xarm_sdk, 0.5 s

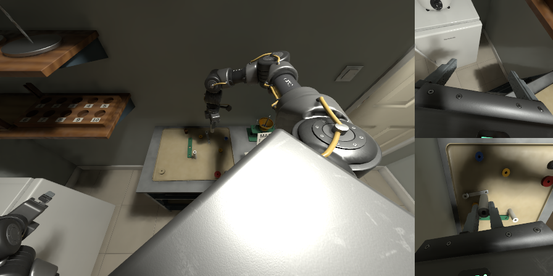R 510 -434 182, 0 0 -100, -90 44 0, 21. L 512 324 337, 69 21 -69, 29 -96 0, 110. Base. Head -41 54. Camera 106 -48 811, 45 -38 -81, -65 -76 0
right.set_servo_cartesian([510.1, -434.4, 182.0, -180.0, 0.0, -116.0])
right.set_gripper_position(160)
left.set_servo_cartesian([512.3, 323.8, 337.4, -179.7, -46.0, 16.8])
left.set_gripper_position(850)
base.move(0.0, 0.0, 0.0)
head.move(-40.6, 53.8)

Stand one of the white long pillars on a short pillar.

right.set_servo_cartesian([456.5, -545.1, 210.0, -180.0, -0.3, -121.4])
right.set_gripper_position(80)
left.set_servo_cartesian([512.2, 323.9, 337.4, -179.7, -46.0, 16.8])
